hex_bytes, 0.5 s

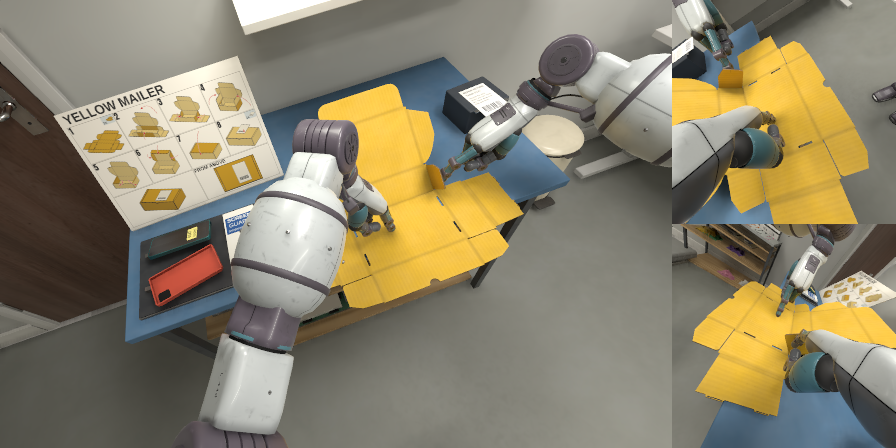R 272 600 521, 3 100 1, -99 3 -16, 0, tips 36 102 107, 32 158 133, 8 54 93. L -43 599 356, -39 89 -21, -79 -45 -42, 0, tips 37 -102 108, 31 -163 134, 8 -54 93. Base. Camera 1426, -10 83 55, 99 12 0

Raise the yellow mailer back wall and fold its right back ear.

7D0A3D8FD800800800FFF8008008007FA7F77EA800800800800800800800800800FFF800800800800800800800800800800800800
